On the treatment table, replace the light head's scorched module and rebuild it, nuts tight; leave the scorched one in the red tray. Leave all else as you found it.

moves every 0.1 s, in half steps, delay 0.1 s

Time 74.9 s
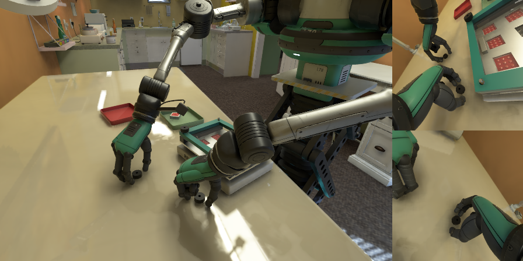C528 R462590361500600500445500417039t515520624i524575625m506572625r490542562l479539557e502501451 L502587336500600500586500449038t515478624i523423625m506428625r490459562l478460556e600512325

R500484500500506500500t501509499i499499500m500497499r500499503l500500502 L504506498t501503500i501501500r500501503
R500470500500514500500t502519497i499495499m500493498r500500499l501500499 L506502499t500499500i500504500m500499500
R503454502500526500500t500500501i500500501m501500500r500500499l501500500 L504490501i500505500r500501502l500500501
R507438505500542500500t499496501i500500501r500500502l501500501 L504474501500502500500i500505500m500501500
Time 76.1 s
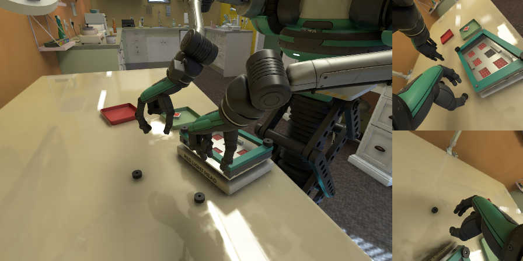C528 R477562373499600499406500533036t515521625i523572626m506572625r490540566l479539560e504482446 L512563342499600499558500418035t515478624i524428625m506428625r490460566l479461560e606503320

R569502555502608497500 L582488550500598497500
R557504547502608497500 L588496556500606497500
R545506534501606496500 L588500556501608498500
R531508522500606497500 L586500555502610497500
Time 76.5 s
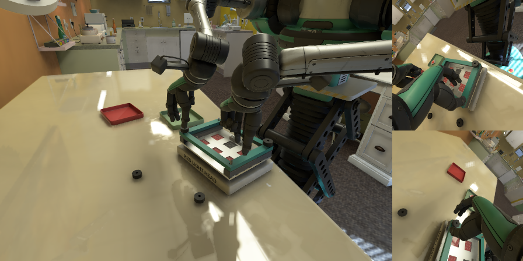C528 R490562384499600499457500590036t515521625i523572626m506572625r490540566l479539560e506486441 L530560353499600499488499401035t515478624i524428625m506428625r490460566l479461560e605503321

R520508514500608497500 L576502548501610496500
R511506505501608496500 L565502540500610497500
R502506501500606497500 L549504532500608497500e460490519
R500504500498606499500 L534506524501608498500e451464522
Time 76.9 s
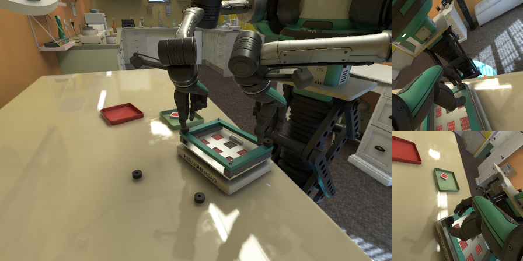C528 R494563387500600500535500594036t515521625i523572626m506572625r490540566l479539560e507494439 L545561363499600500420499440035t515478624i524428625m506428625r490460566l479461560e600502323

R502502501498608499500 L521508515501610498500e444430527
R502500501498608499500 L510506507500610497500e443412536
R500500503498608499500 L504504501498608499500e450414540
R502498501498608499500 L503504500498608499500
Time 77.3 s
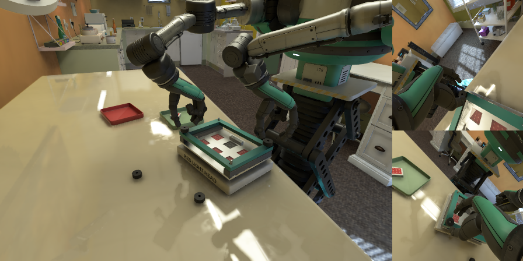C528 R494564387499600500591501540036t515521625i523572626m506572625r490540566l479539560e504498445 L548562366499600500401499517035t515478624i524428625m506428625r490460566l479461560e589490329

R502500501498608499500 L502502501501610498500e485460519
R501498498498608499500 L500500503501610498500
R503498500497608500500 L502498501500610500500
R504500501497608500500e486484610 L502500501500608500500
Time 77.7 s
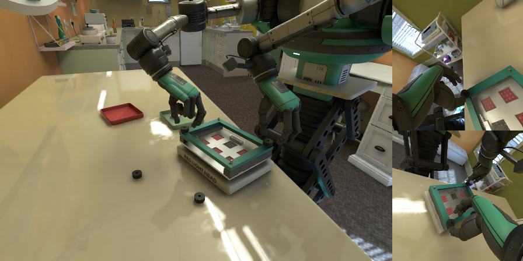C528 R493564387500600501593501462036t515521625i523572626m506572625r490540566l479539560e498499465 L549563366500600500445500583035t515478624i524428625m506428625r490460566l479461560e585479333

R503498502496602499500 L500498503502608501500
R502500501496594499500 L500498503502608501500
R503498500497580500500 L502496501500610500500
R506498499498564499500 L503500502500610500500
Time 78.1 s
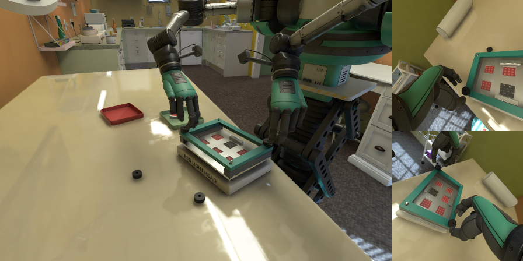C528 R493564387500600501543501410036t515521625i523572626m506572625r490540566l479539560e496495484 L548563366500600500523500597035t515479624i524428625m506428625r490460566l479461560e591472330

R506498499498546499500 L503500502502604501500e586480460
R503500500500528500500 L502498504502596501500e604512449
R500500500500514500500 L500498503502580501500e607536448
L498498499502564501500e596542460
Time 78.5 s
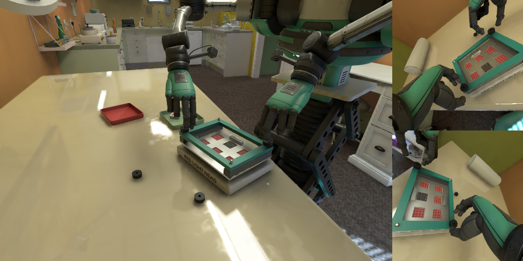C528 R494564387500600500515500401036t515521625i523572626m506572625r490540566l479539560e497490489 L549563366501600499583500556035t515479624i524428625m506428625r490460566l479461560e608469322

L498500499500546503500e570536476
L498500499500528503500
L498500499502514501500e526516494
hold
